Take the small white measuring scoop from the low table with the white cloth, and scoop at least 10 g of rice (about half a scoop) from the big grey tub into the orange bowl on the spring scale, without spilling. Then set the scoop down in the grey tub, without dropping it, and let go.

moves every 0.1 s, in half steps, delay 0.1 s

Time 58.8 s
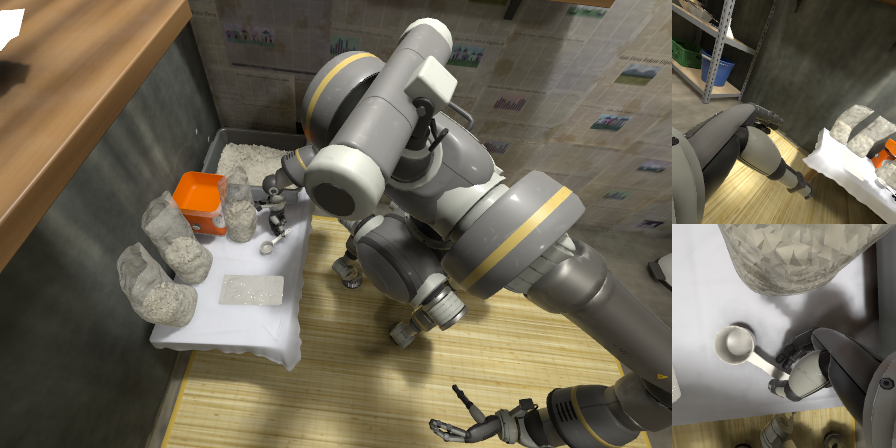C557 R464753397541563434455577545022t513522604i520557605m506557605r492534556l483532550e519660432 L576709257431533564569506572081t513510603i518411604m503411605r489410602l476412586e638625262

R500502500t500503500i500497500m500496500
R500502500502500501500t500504500i500496500m500495500
Ri500496500
Rt500503500i500496500m500495500
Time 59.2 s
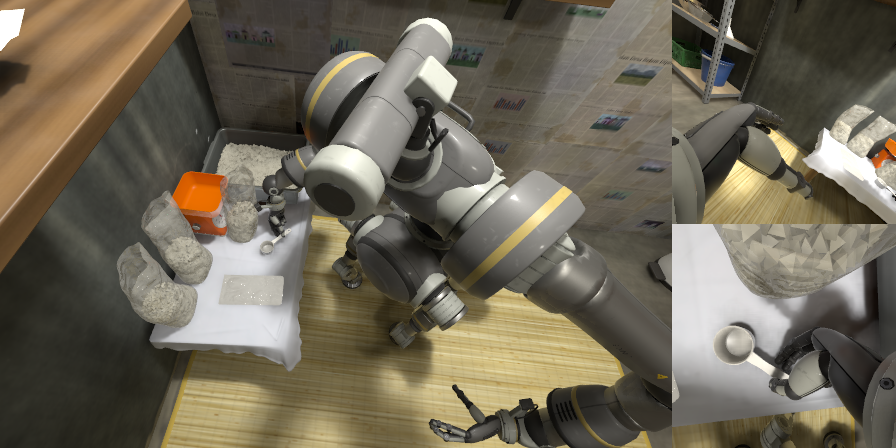C557 R464753397541563434455577546016t513525604i520554605m506553605r492534556l483532550e519660431 L576709257431533564569506572081t513510603i518411604m503411605r489410602l476412586e638625262

R500498500t500503500i500496500m500495500
Ri500496500m500495500
R500496500t500503500i500495500m500495500
R500494500t500503500i500495500m500495500
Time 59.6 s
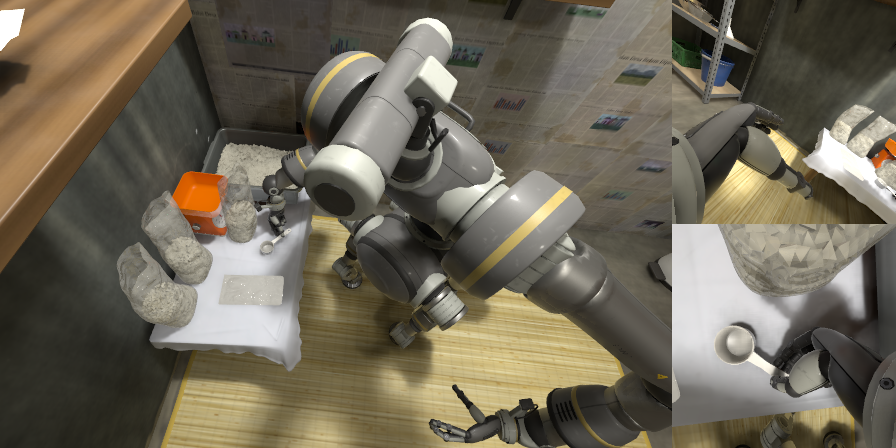C557 R464753397541563434455577546008t513528604i520549605m506547605r492534556l483532550e519660432 L576709257431533564569506572081t513510603i518411604m503411605r489410602l476412586e638625262

R500490500t500503500i500495500m500495500
R500488500t500504500i500495500
R500484500t500506498i499497499m499496498
R500480500t502522490i497490495m498490493r500500498l500500498
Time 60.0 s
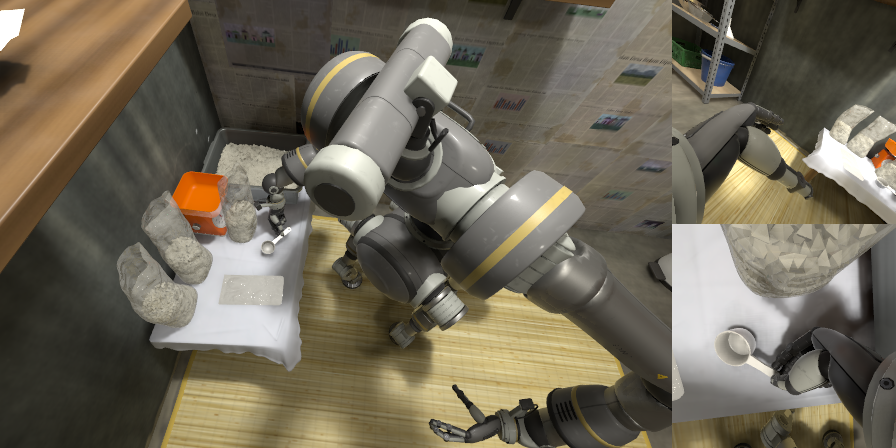C557 R464750397541563434455576546002t513530605i521545606m506543606r492534556l483532550e520659432 L576709257431533564569506572081t513510603i518411604m503411605r489410602l476412586e638625262

R500476500t505534480i495484491m498484489
R500470500t506536476i495482490m499482488r500500497
R500468500i495481490l501500498
R500468500i495481489m499482488r500500498
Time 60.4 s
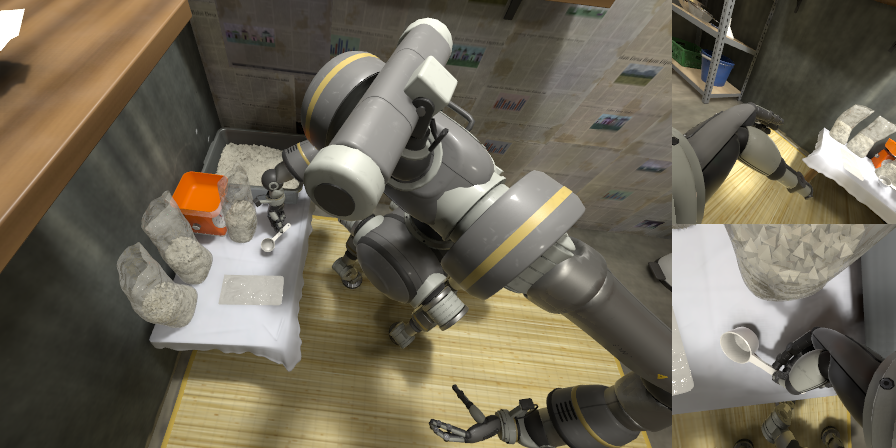C557 R464745397540564434455576546000t513534603i520544605m504542604r492534553l482532549e521656435 L576709257431533564569506572081t513510603i518411604m503411605r489410602l476412586e638625262

R500476500t505534478r500500498l501500498
R498484499r500500498l500500498
R500492500
Rr500500498l500500498
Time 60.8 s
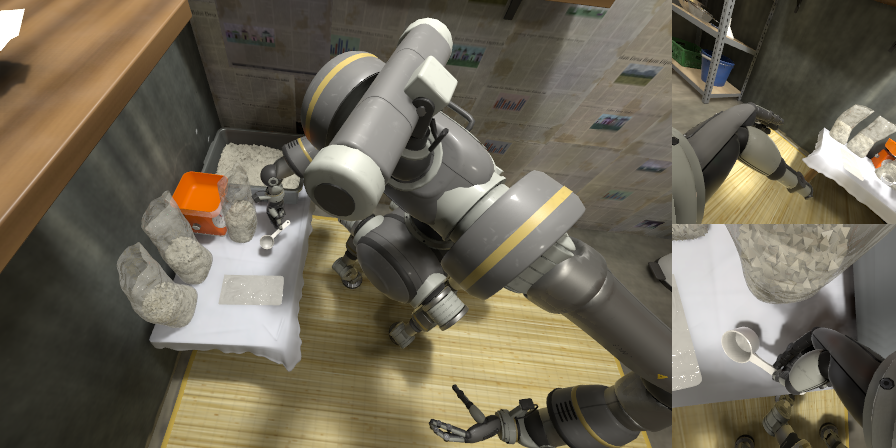C557 R464740397540564434455576546000t514534603i519544605m505542604r492534551l483533546e523654437 L576709257431533564569506572081t513510603i518411604m503411605r489410602l476412586e638625262

hold
Rt504534478r499500498l500501498
hold
hold
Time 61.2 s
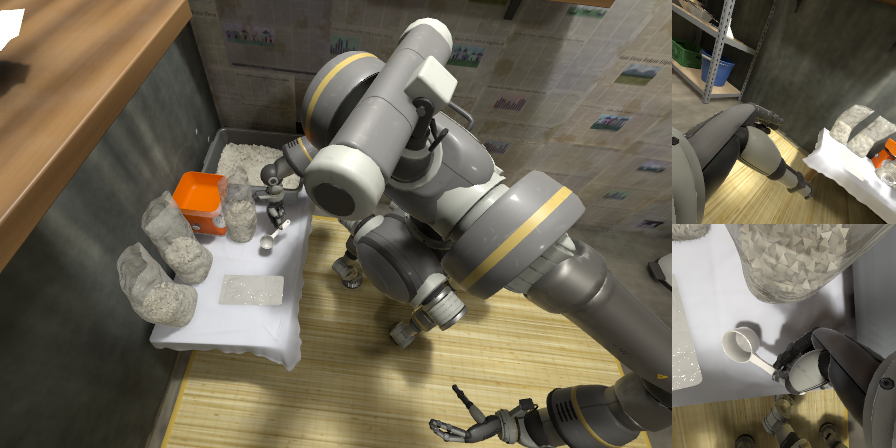C557 R464740397541563434455576546000t514534603i519544605m505542604r492533549l482533544e523654437 L576709257431533564569506572081t513510603i518411604m503411605r489410602l476412586e638625262

Rr500501499l500501499
hold
R499496502
R502480515505504504500
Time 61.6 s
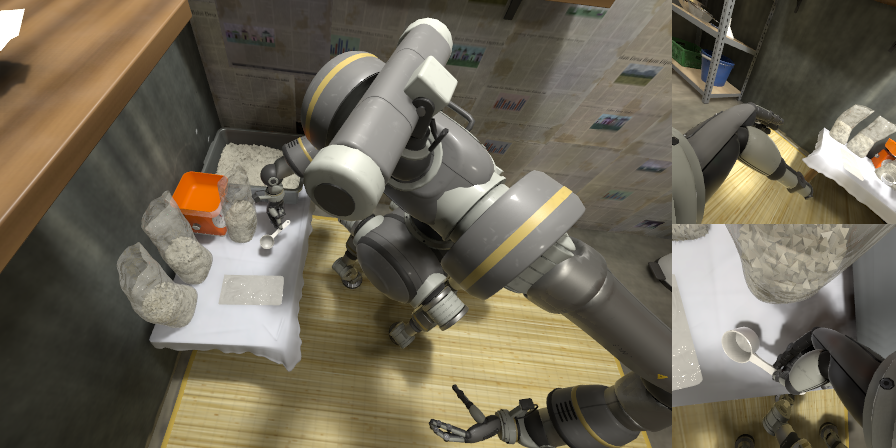C557 R464740397541563434455577546000t513534603i519544605m505542604r492534548l482534543e523654437 L576709257431533564569506572081t513510603i518411604m503411605r489410602l476412586e638625262

R508462531510508509500r500501499l500501500
R512444551516512515500
R515434565520516516500
R514434573522520517500t503533479r500501500
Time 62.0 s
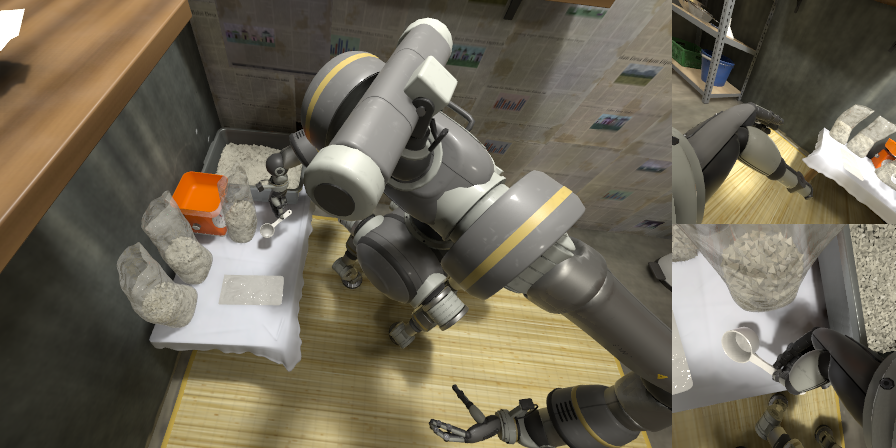C557 R466731405531572438452568556000t513534603i519544605m505542604r492535547l482535543e529648440 L576709257431533564569506572081t513510603i518411604m503411605r489410602l476412586e638625262

R513438577522520517500
R510448580522520517500
R510458582522520517500
R507468585521520514500
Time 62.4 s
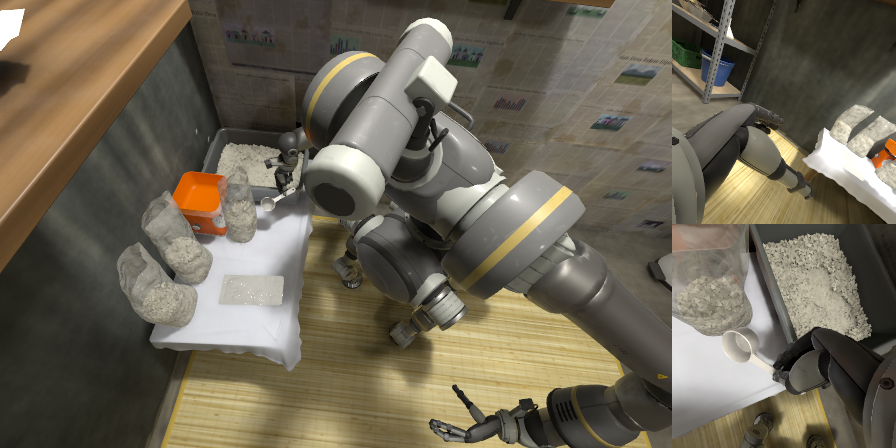C557 R467719422512584448455552573000t513534603i519544605m505542604r492536547l482535543e543638442 L576709257431533564569506572081t513510603i518411604m503411605r489410602l476412586e638625262

R504478588522522510500
R501492590521522508500e511480505
R500502587521522508500e502484509
R498512587521522506500e496506499
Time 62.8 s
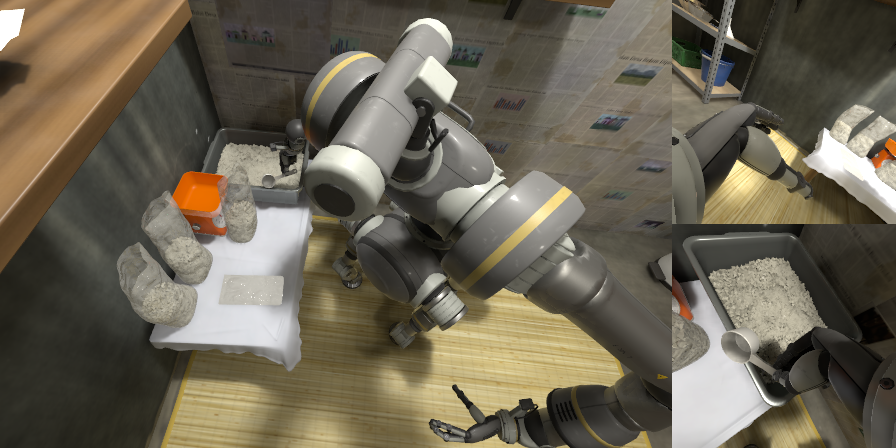C557 R468715442498592461464536586000t513534603i519544605m505542604r492536547l482535543e549633441 L576709257431533564569506572081t513510603i518411604m503411605r489410602l476412586e638625262

R494518586521522506500e495522490
R494522586521522506500
R494526586524520505500
R493530583526518503500
